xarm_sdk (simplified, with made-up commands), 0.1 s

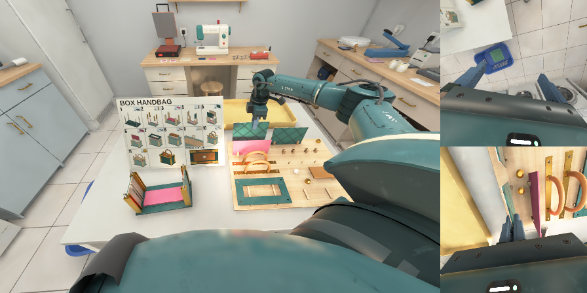R 517 -447 134, 0 1 -100, -90 43 0, 3. L 475 377 426, 0 0 -100, -61 79 0, 110. Base. Head -29 46. Camera 100 -39 581, 61 -34 -72, -49 -87 0
right.set_servo_cartesian([516.6, -447.5, 133.6, 179.9, 0.4, -115.8])
right.set_gripper_position(24)
left.set_servo_cartesian([475.5, 376.9, 426.0, -179.7, 0.0, -142.2])
left.set_gripper_position(850)
base.move(0.0, 0.0, 0.0)
head.move(-29.2, 45.9)

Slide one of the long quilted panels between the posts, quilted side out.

right.set_servo_cartesian([515.3, -432.9, 179.7, 179.9, 0.4, -109.3])
right.set_gripper_position(0)
left.set_servo_cartesian([475.7, 377.0, 425.8, -179.7, 0.0, -142.2])
head.move(-29.1, 45.9)
